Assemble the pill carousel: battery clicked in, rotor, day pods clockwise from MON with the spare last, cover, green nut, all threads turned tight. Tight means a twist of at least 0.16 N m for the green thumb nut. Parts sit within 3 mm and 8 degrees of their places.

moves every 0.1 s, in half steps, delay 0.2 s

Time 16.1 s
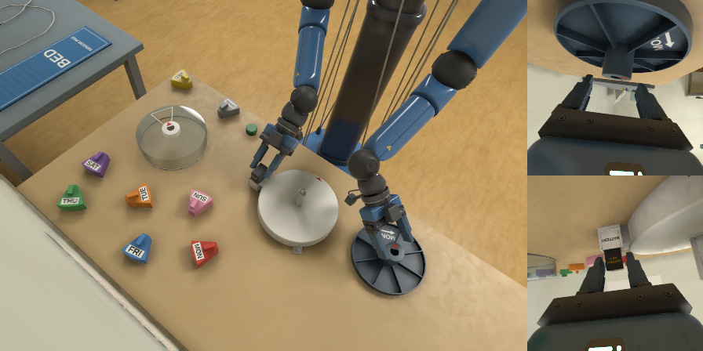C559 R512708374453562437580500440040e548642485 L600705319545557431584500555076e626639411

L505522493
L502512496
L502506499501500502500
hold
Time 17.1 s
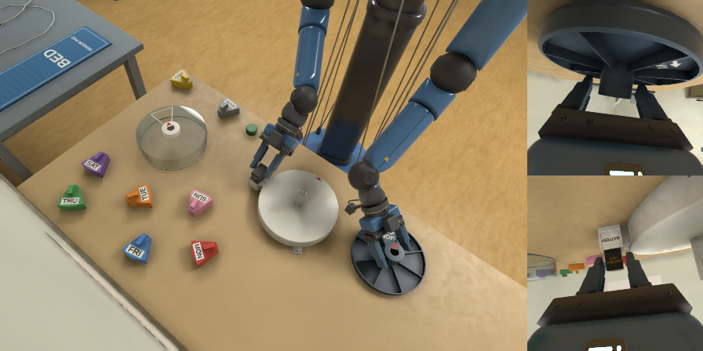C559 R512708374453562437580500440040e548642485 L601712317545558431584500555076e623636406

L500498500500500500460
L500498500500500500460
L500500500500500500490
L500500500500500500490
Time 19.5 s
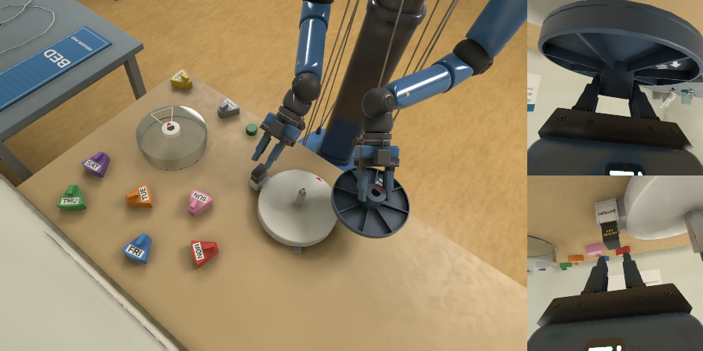C559 R512697374453563437580500440030e549642488 L581682345500558418600500500051e649644433

L486488512498508501500
hold
hold
hold
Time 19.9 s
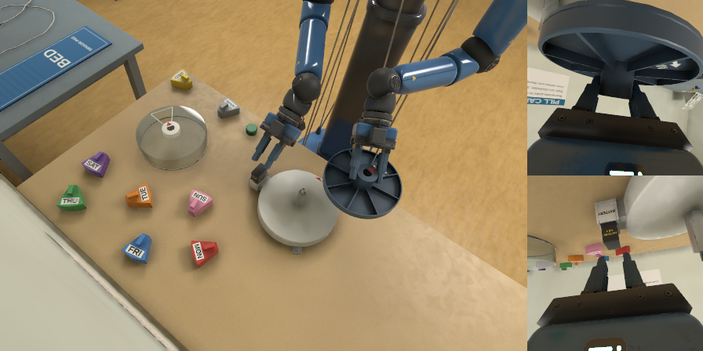C559 R512697374453563437580500440030e549642488 L575676352488557419599500485051e653644435

hold
B501495503
B502485509
B504475516
B506466521
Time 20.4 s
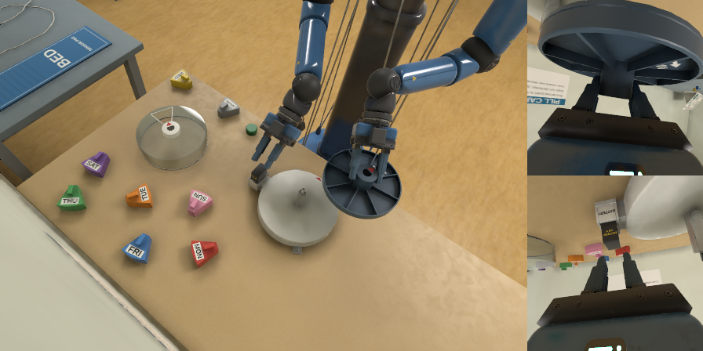C559 R512696374454563437580500441030e548642488 L575676352488557419599501486051e653644435

B507458525
B508451529
B509447533
B510445535
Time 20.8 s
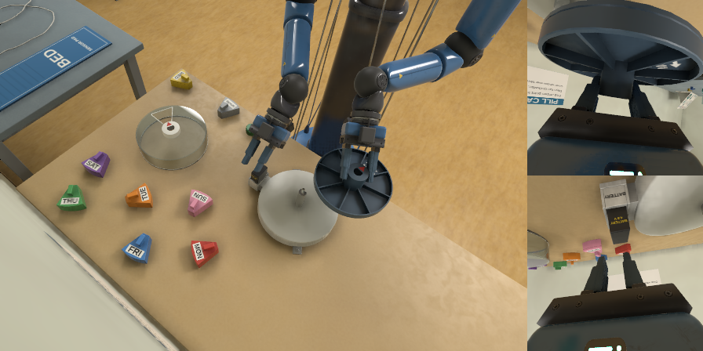C559 R504696370457562435584500446030e533642487 L568676352493557418600501492051e640644441

B510445535
B510446534
B510448533
B509452530
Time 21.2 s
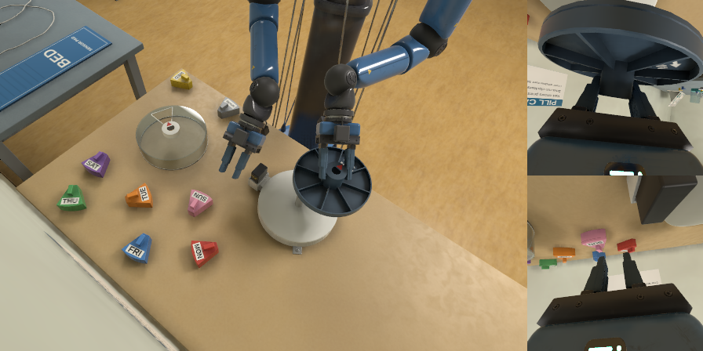C559 R489697363465563430589500455030e506642482 L555676352502557418600500502051e618644447

B507458526
B505466521
B504475516
B502484510
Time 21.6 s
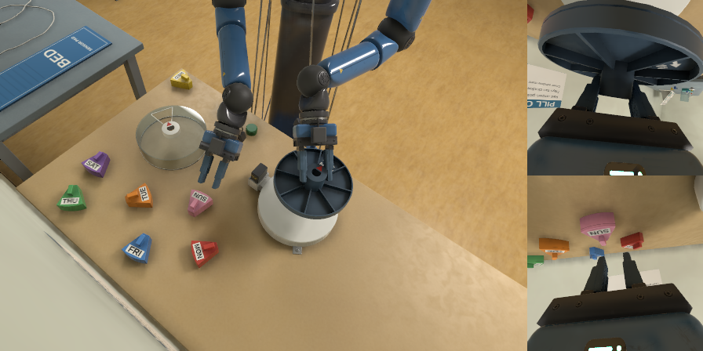C559 R477697355472563427593500463030e484642475 L544676350510557419599500512051e598644451

hold
hold
hold
hold
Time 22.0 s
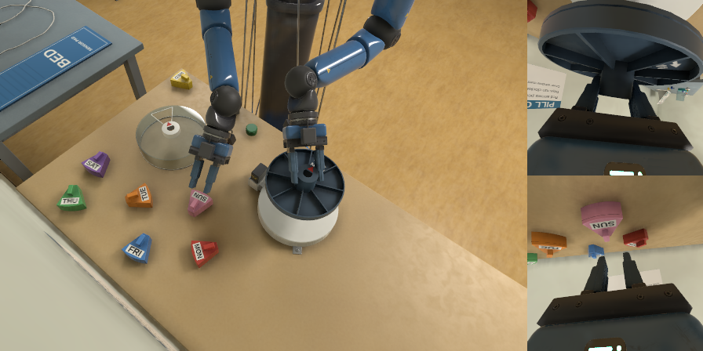C559 R473697352474563427594500467030e476642472 L540676350513557419599500515051e591644453

hold
hold
L496504500
L497510499
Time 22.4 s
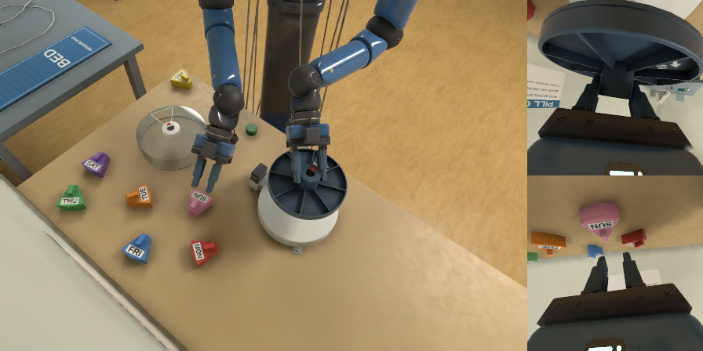C559 R475696353474563426594500467030e476642472 L541676350512557419599501515051e592644453

L498516501
L498518501
L498514501
L498510501
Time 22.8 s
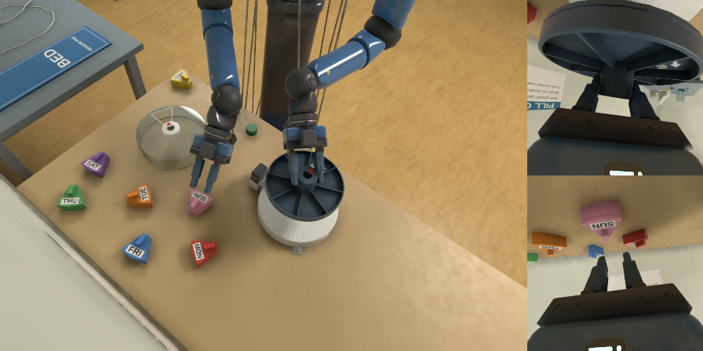C559 R474697353474563427594500467030e476642472 L540679350512557419599500515051e591644452

hold
hold
L500498500
hold
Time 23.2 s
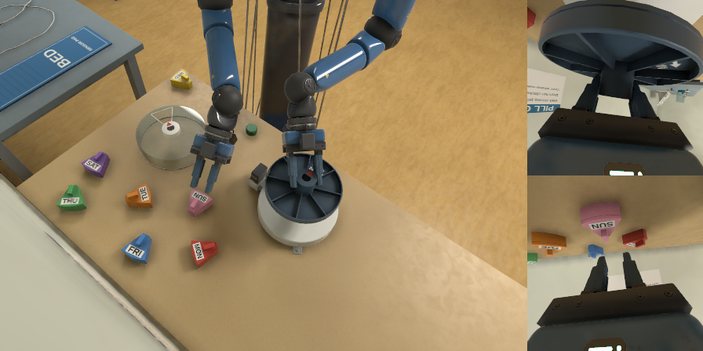C559 R474697353474563427594500467030e476642472 L540681350512557419599500515051e591644452

hold
hold
hold
L501498502
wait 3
L502500499500502500500
L503502501
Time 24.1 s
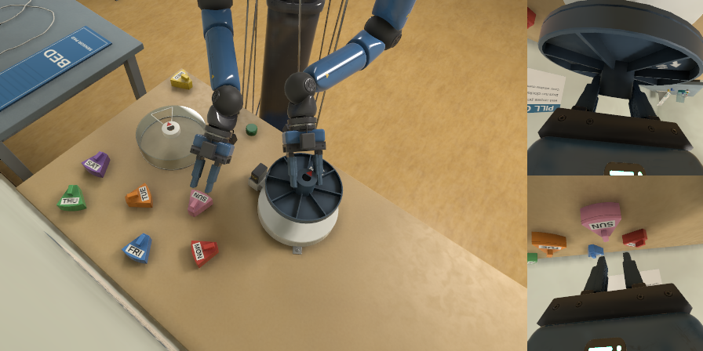C559 R474697353474563427594500467030e476642472 L540681350512557419599500515051e591644452

L503504503501502497500
L503506501
L503508501500500500500
L500508500
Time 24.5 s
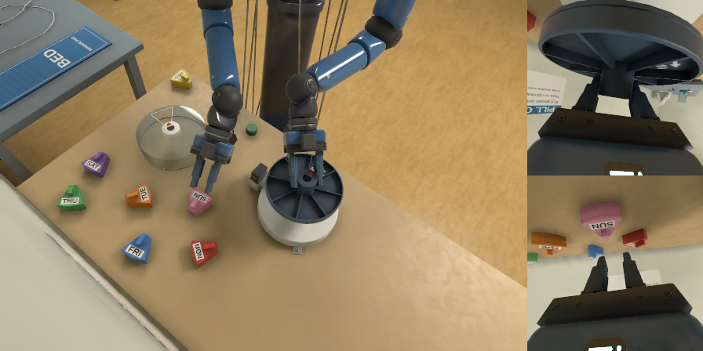C559 R474697353474563427594500467030e476642472 L540682350512558419599499514051e591644453

L500508500
L500508500
L500508500
L500508500
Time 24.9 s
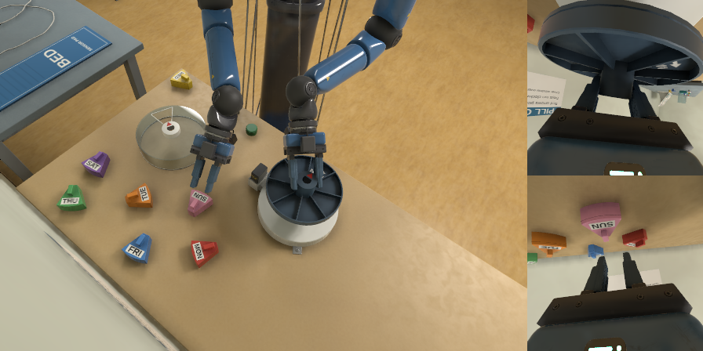C559 R474697353474563427594500467030e476642472 L541684350512558419599499514051e591644453

L501508502
L501508502
L499508503
L498508501
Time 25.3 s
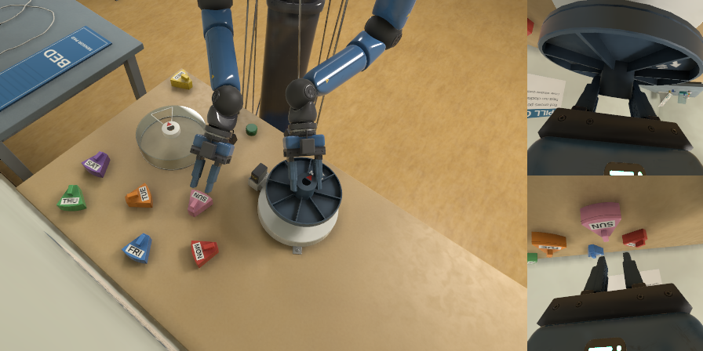C559 R474697353474563427594500467030e476642472 L541686350511558419599499514051e591644452

L500506500
hold
hold
L501512502
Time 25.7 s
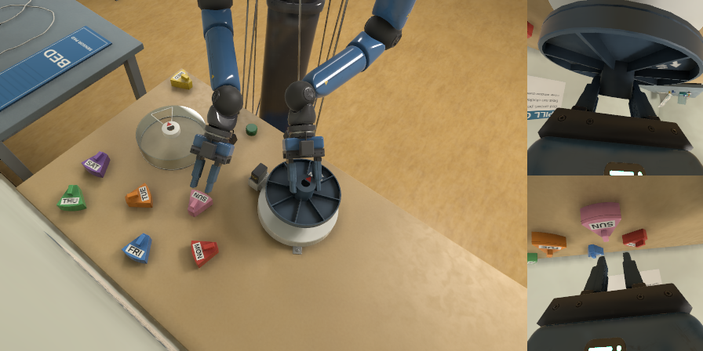C559 R474697353474563427594500467030e476642472 L541688350511558419599500514051e591644452

L501524502500498500500
L501532502
L499536503
L500538500500500500500
L500536500
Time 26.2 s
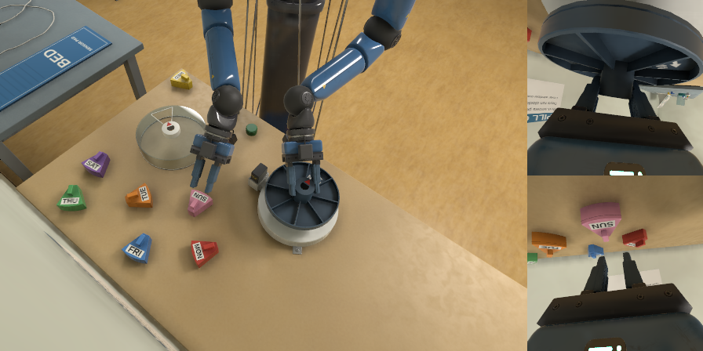C559 R474697353474563427594500467030e476642472 L541693350512557419599500515051e590644452

L499530503
L499524503
L500516500
L501508502
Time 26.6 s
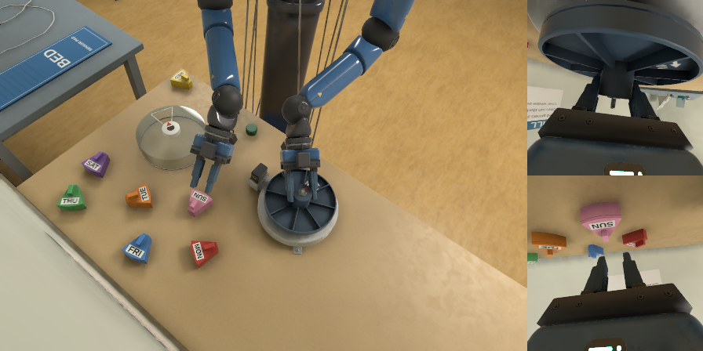C559 R474697353474563427594500467030e476642472 L541701350512557419599500515051e589644450

hold
hold
L500500500500500500515
hold
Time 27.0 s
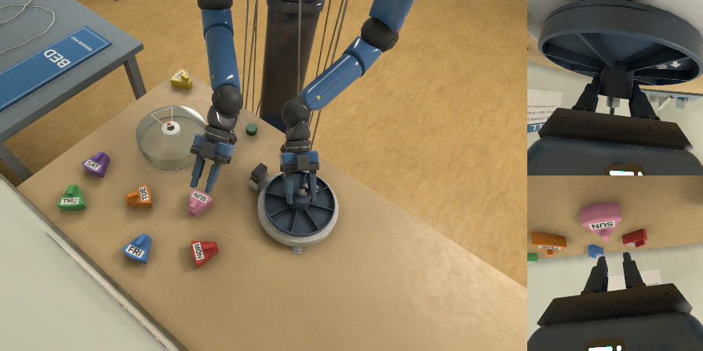C559 R474697353474563427594500467030e476641472 L541704350512557419599500515051e588644450

hold
hold
R501500497500502500500
R502500486502510499500 L500492500
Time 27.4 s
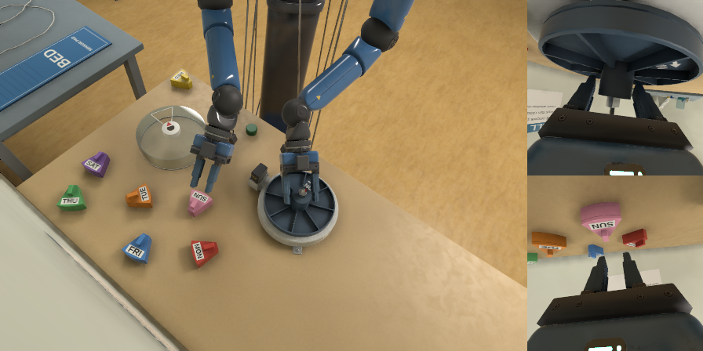C559 R474697353474563427594500467030e476641472 L541704350512557419599500514066e588644450

R507500471502522499500 L500484500
R512502444504540498500 L501470502
R517504422505558498500 L504456500
R524502412506566495500 L514446498501504497500
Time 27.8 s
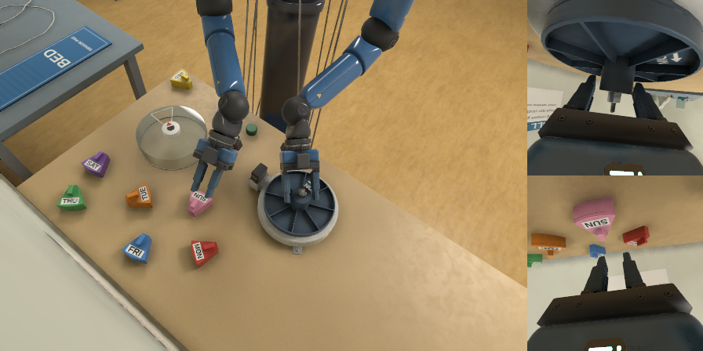C559 R475697348465564431589500455030e476643467 L540701350512557419599500514066e589644450

R528500415506566493500 L527440497502508495464
R525500425504560494500 L551440497504512489500
R520498438503550497500 L573444498505518482500
R514498458503536497500 L591456498505524478500
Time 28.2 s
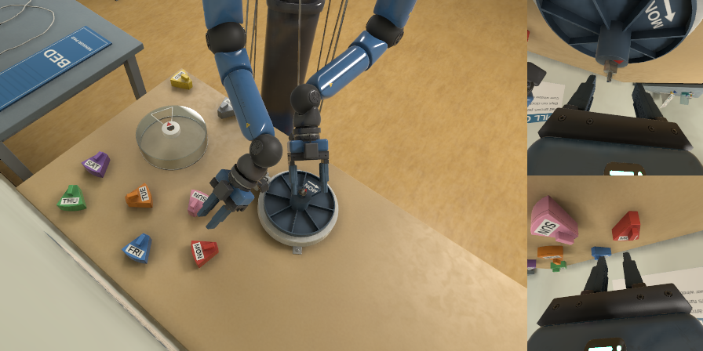C559 R480698329440567457557500418030e486642432 L545689350510558419599497510065e593644454

R509498476503522497500 L602468498504528474500
R504500489501510497500 L604474497501528473500
R501500497 L599478497502526475500
L588482495501524478500
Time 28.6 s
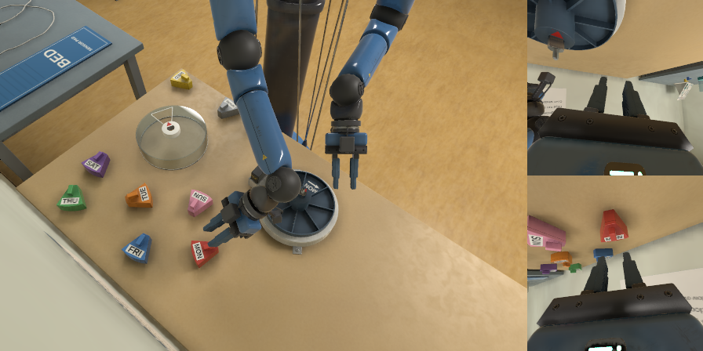C559 R483697320432569474536500407030e496632408 L566680349505561421598480491030e597642467

L575484495499520478500
L556488497499514483500
L534492498500510489500
L517496499
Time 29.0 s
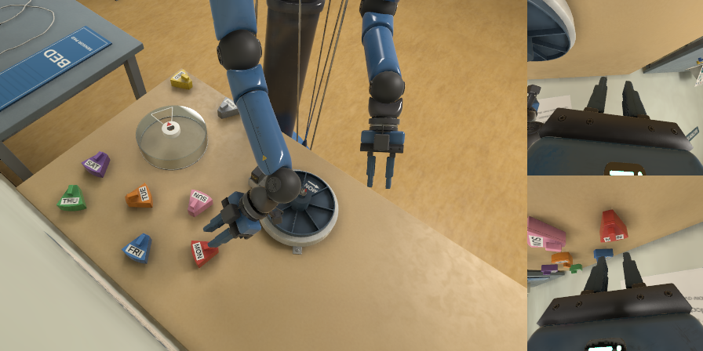C559 R483698320433569474536500407030e496631407 L584676348501560420590465475030e590641475

hold
hold
hold
hold
hold
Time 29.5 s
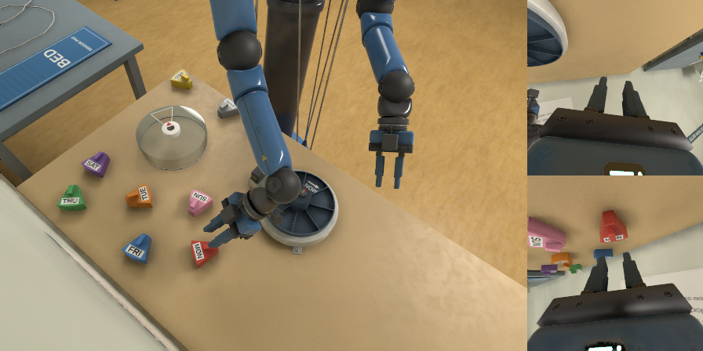C559 R483698320433569474536500407030e496632407 L587675348500560420588462472030e588641475

R503498501
hold
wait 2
R493514499
R487530495
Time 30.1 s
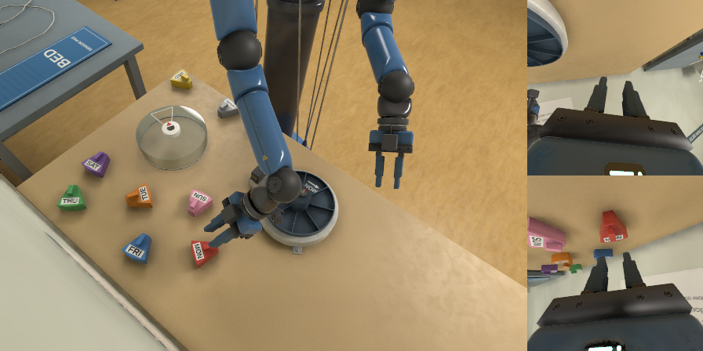C559 R483697321433569474536500407030e496632407 L587675348500560420588462472030e588641475

R483538492
R483540492
R486534493
R489526496
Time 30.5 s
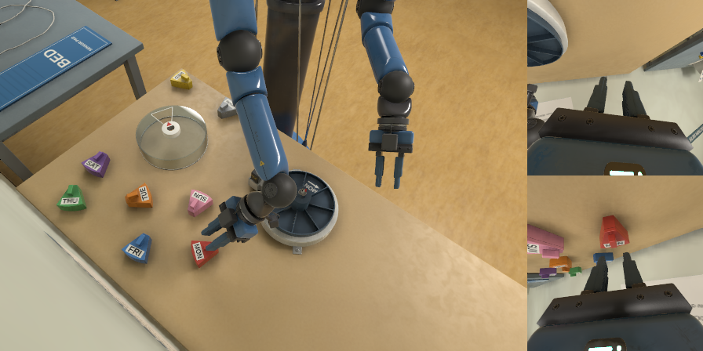C559 R481703320433569474536500407030e496630404 L587675348500560420588462472030e588641475

R493518499
R496510500
hold
R499500498
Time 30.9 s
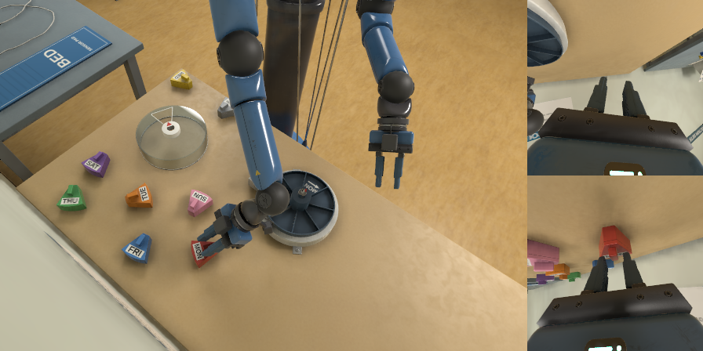C559 R478709319433569474536500407030e497626398 L587675348500560420588462472030e588641475

R500500500500500500470
R500500500
hold
hold
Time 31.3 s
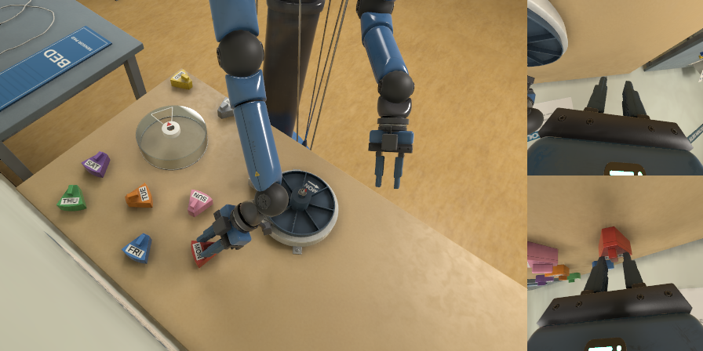C559 R478710318433569474536500407030e497625397 L587675348500560420588462472030e588641475

hold
hold
hold
hold
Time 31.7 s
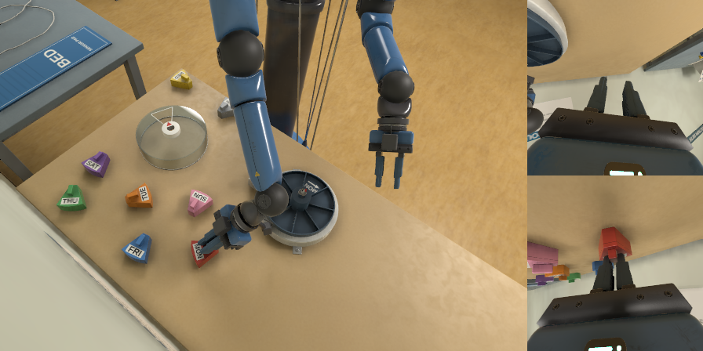C559 R478710318433569474536500407011e497625397 L587675348500560420588462472030e588641475

R500494500 L497504488502500504500
R500486500 L493512475502500505500
R503476501500494500500 L486522454503498512500
R508468503500486500500 L479530433503496516500
R519468507500472500500 L473538416505496520500
R531468510500456500500 L469542407506496524500
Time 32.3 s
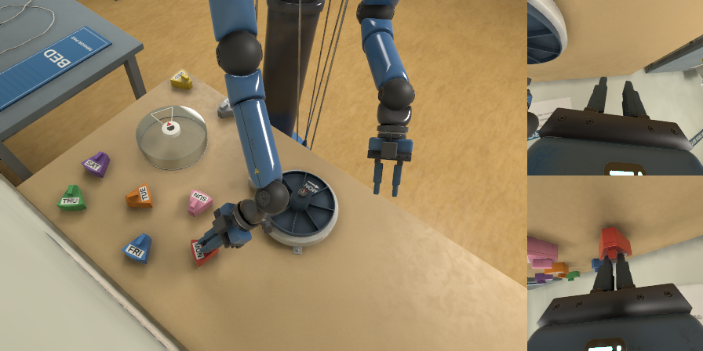C559 R478707318433570473537500407011e496628401 L586678342498561421590468472030e588642468

R542468516498438501500 L468542405504496524500
R552468518498428501500 L469540407504496523500
R558468522499422503500 L472536414505496522500
R561468523500420500500 L476532427505496520500
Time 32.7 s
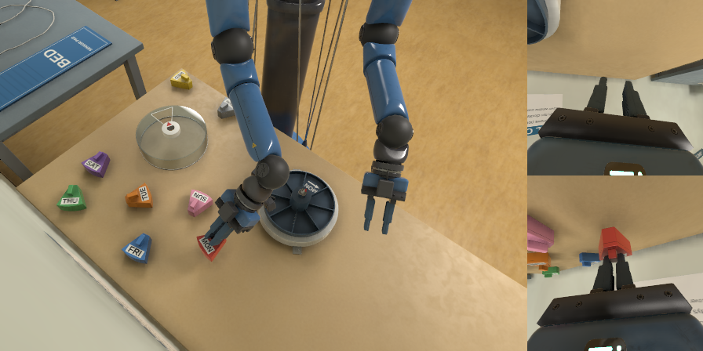C559 R485700321446570453565500424011e490639421 L579688322490563423595484474030e588644447

R562468525500418500500 L483524448501498513500
R560468526498420501500 L490514467501498508500
R561468527497422499500 L496506486
R560470530499424498500 L499500498
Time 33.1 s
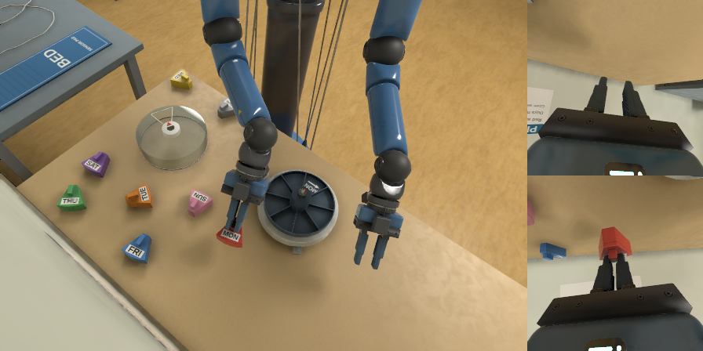C559 R498693326482570431597500475011e483644442 L574695305483563424597498477030e587642428

R559470533500426500500
R559470533500426500500
R559472535502424499500
R560470536501420497500
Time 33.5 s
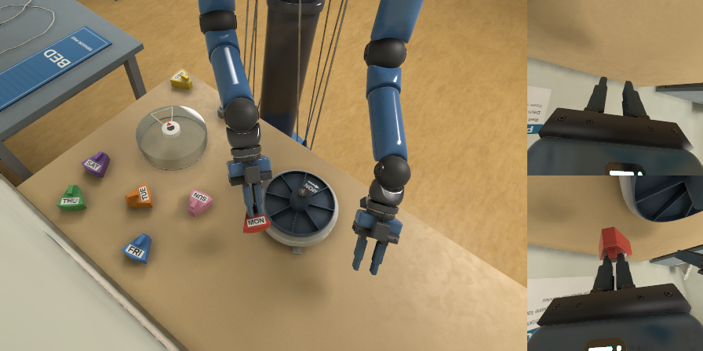C559 R511686333523569432595501532011e480644451 L573695303482563424597500477030e587641426

R559470539501418497500
R556472543500418500500 L500500500
R555480545500418500500
R554488548502418499500
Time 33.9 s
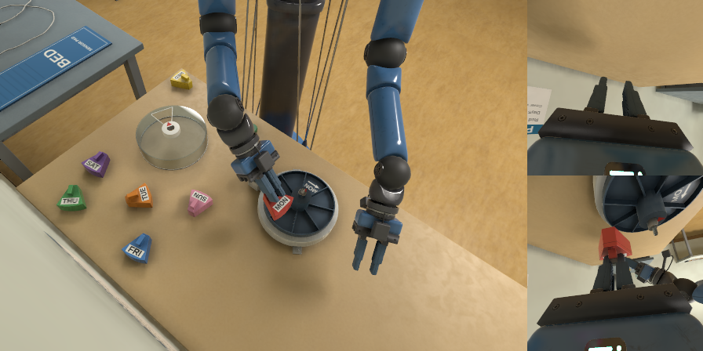C559 R524679341558569456560500580011e480644446 L573695303482563425597500477030e587641426

R552494547503416501500
R549498546503416501500
R547500547500418500500
R543504546500420500500
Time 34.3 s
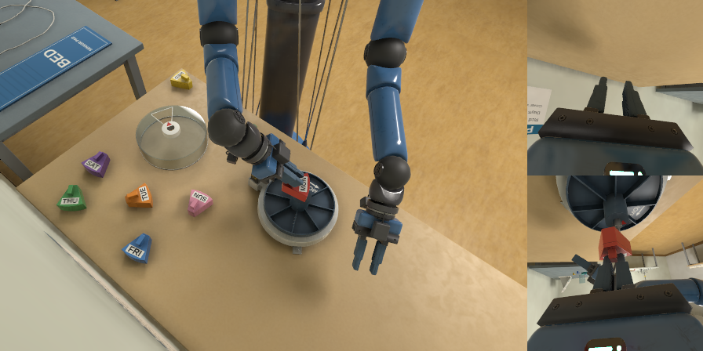C559 R536676351572569498501501600011e482642431 L573695304482563425597500477030e587641426

R539516544500424500500
R534530537500430500500
R524546529501444502500
R515558519501462502500
